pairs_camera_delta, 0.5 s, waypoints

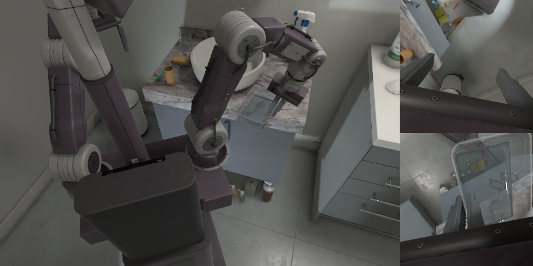R 261 -78 919, -16 52 84, -83 -53 17, 6. L -322 -285 916, 7 63 77, -87 42 -27, 110. Camera 1665, -7 -63 -77

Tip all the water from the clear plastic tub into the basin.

R: position x=-15 y=-109 z=+60 rotation rx=+1.2 ry=+7.5 rz=+9.1 grip=-6 | L: position x=+0 y=+0 z=+0
